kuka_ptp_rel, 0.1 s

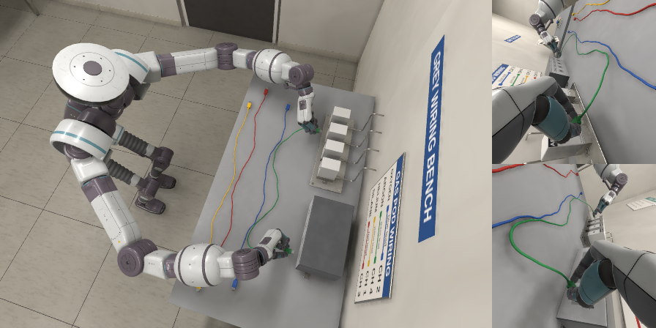R joints 101 43 -39 71 90 -70 -87, 974 -328 63, 61 2 -79, 1 100 3, 2, tips 21 43 153, 24 74 155, 9 56 79. L joints 109 41 -52 75 93 -65 -78, 974 232 88, 59 -3 -80, 1 100 -3, 2, tips 21 -43 153, 24 -74 155, 9 -56 79. Torso joints 275. Base. Camera 926 -596 1321, -15 41 -90, 96 29 -2

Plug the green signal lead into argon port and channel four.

R: PTP_REL {A1 0.08, A2 -0.23, A3 -0.03, A4 -0.41, A5 -0.07, A6 0.02, A7 -0.22}
R: GRIP(0.3)
R: SET_thumb({thumb_x 0.0, thumb_y -3.0, thumb_z 1.0})
R: SET_index({index_x -0.5, index_y 2.9, index_z 1.1})
L: PTP_REL {A1 0.01, A2 -0.26, A3 0.00, A4 -0.49, A5 -0.01, A6 0.01, A7 -0.30}
L: GRIP(0.0)
L: SET_thumb({thumb_x -0.5, thumb_y 3.8, thumb_z 0.9})
L: SET_index({index_x -0.5, index_y -3.4, index_z 1.5})
L: SET_middle({middle_x 0.0, middle_y 0.2, middle_z -1.1})
